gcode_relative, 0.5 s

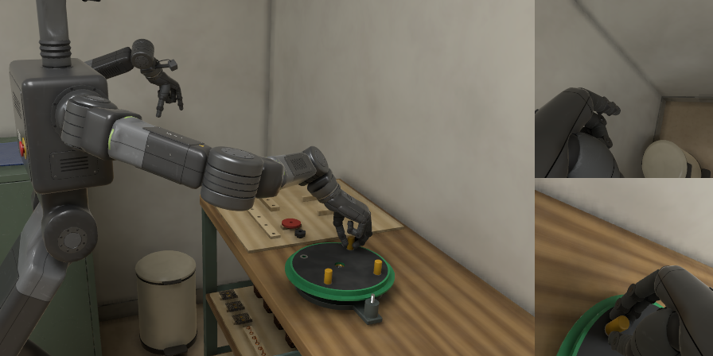R 551 -381 76, 5 2 -100, 86 -52 4, 8, tips 15 34 125, 24 58 126, 7 56 125, -10 42 59, -22 40 54. L 398 435 222, 0 0 -100, -84 -54 0, 72, tips 15 12 123, 16 -106 124, 6 -44 74, -10 -40 66, -21 -39 59. Base. Camera -197 -1320 668, 45 82 -35, 88 -48 3

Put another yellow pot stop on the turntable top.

T1 G91 G1 X0.6 Y0.3 Z-0.8 A0.0 B0.0 C0.0 S13.1
T1 M100 (thumb) -2.0 -9.9 2.0
T1 M100 (index) 0.9 7.6 1.9
T1 M100 (middle) -0.1 3.0 0.1
